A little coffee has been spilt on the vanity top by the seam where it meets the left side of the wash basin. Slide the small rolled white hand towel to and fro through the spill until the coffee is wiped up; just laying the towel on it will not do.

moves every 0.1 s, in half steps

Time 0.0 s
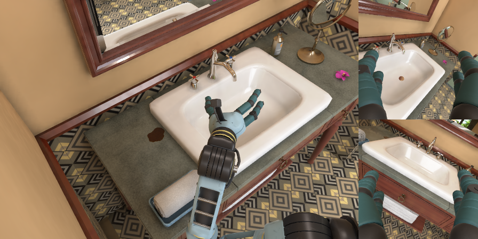C551 R645677366423521560549460577112t519434631i519566631m481566631r481434631e735689278 L532640377529518594590461480112t519566631i519434631m481434631r481566631e512701296

R500500498 L500498498
R500504498 L500504498
R500518498e500518500 L500518498e502520500
R500536498e500536498 L501538496e502538498
R500554498e500552498 L501554496e504554497
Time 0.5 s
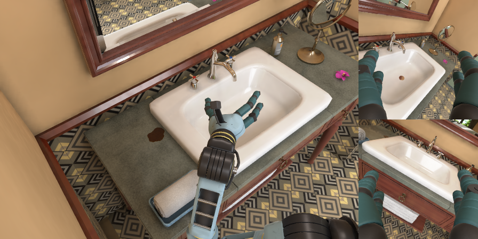C551 R645680366423521560549460578112t519434631i519566631m481566631r481434631e735691278 L532643377529518594590461480112t519566631i519434631m481434631r481566631e513703296

R500560498e501554496 L500560498e504560497
R500560498e501554496 L500560498e504560497
R501552496e500554500 L500552498e498552502
R500536498e501548504 L501536496e489538507
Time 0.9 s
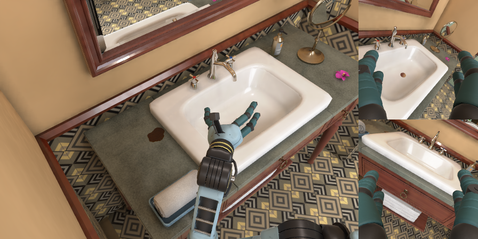C551 R645690366423521560549460578112t519434631i519566631m481566631r481434631e735700277 L532653377529518594590461480112t519566631i519434631m481434631r481566631e513713296

hold
R500504498
hold
hold
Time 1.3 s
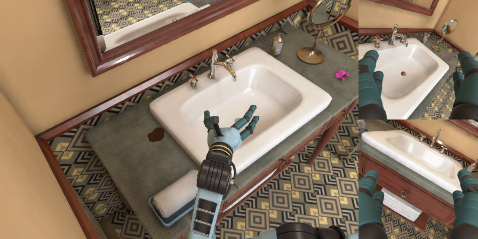C551 R645692366423521560549460578112t519434631i519566631m481566631r481434631e736704278 L531655377529518594590461480112t519566631i519434631m481434631r481566631e512716296

hold
hold
L485514488497510506500t500495500i500505500m500505500r500495500
L471530476495520511500
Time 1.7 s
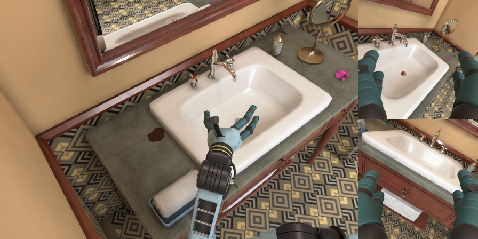C551 R645692366423521560549460578112t519434631i519566631m481566631r481434631e736704278 L531656376530519594590462479112t519565631i519435631m481435631r481565631e512716296

L452548462492528517500t500495500i500505500m500505500r500495500
L443558455489534521500t500496500i500505500m500505500r500495500
L438562450489538523500t500491502i500513503m500513503r500487503
L436564450491540525500t500498500i500502500m500502500r500498500
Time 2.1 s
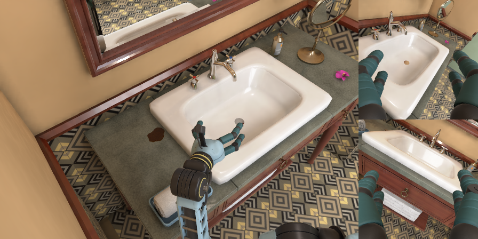C551 R645692366423521560549460578112t519434631i519566631m481566631r481434631e736704278 L523665370543527586589470465099t519558632i519443632m481443632r481558632e515718293

L436566448491540525500t500490501i500515502m500515502r500485502e488488466
L436568448493540527500t500503498i500496498m500496498r500504498e478476447
L434568447493538527500t500503499e470464432
L432568447495538528500i500492498m500492498r500508498e469456430
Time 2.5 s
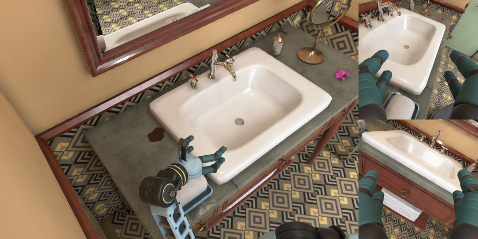C551 R645692366423521560549460578112t519434631i519566631m481566631r481434631e736704278 L512676361557538573582480446093t519556631i519446632m481446632r481554632e512716286

L432568447495538528500e468450433
L434568447496538530500e469448440
L434568447496536530500e471444444
L436568448498534530500e474444448
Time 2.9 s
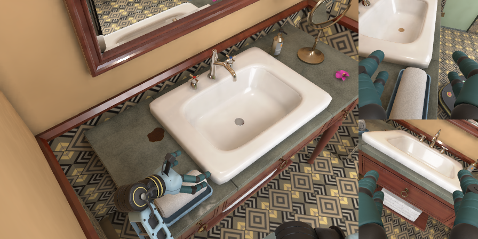C551 R645692366423521560549460578112t519434631i519566631m481566631r481434631e736704278 L501688353564549559571492430099t519558631i519442631m481442631r481558631e507708276

L445558455499530524500e479448457
R502500498 L458546464499524520500e484456468
L474526479e488470480
L489512489499506508500e495484489
